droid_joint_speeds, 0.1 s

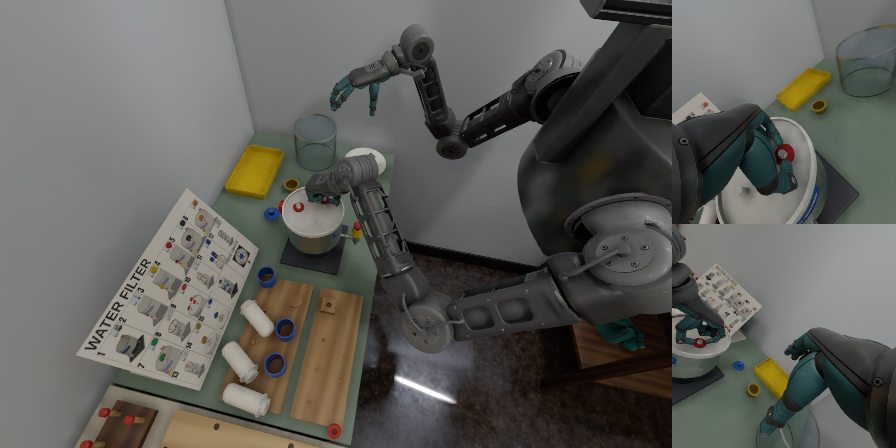R joints 20 17 5 131 33 -99 -3, 509 -244 1114, 24 9 -97, 91 33 25, 96, tips 15 -12 123, 21 106 124, 4 106 125, -13 107 122. L joints 38 12 -48 99 20 -84 37, 549 -23 954, -4 -7 -100, -96 28 2, 14, tips 17 -26 107, 17 -66 108, 7 -44 68, -10 -41 61. Torso joints 391. Base. Camera 434 517 1638, 8 -56 -82, -98 -19 3

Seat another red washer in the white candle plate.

[0.00, 0.00, 0.00, 0.00, 0.00, 0.00, 0.00, 0.00, 0.000, 0.000, 0.000, 0.000, 0.000, 0.000, 0.000, 0.000, 0.000, 0.000, 0.000, 0.000, -0.03, 0.00, -0.01, -0.03, -0.02, 0.05, 0.00, 0.89, 0.000, 0.000, 0.000, 0.000, 0.000, 0.000, 0.000, 0.000, 0.000, 0.000, 0.000, 0.000, 0.000, 0.000, 0.000, 0.00]
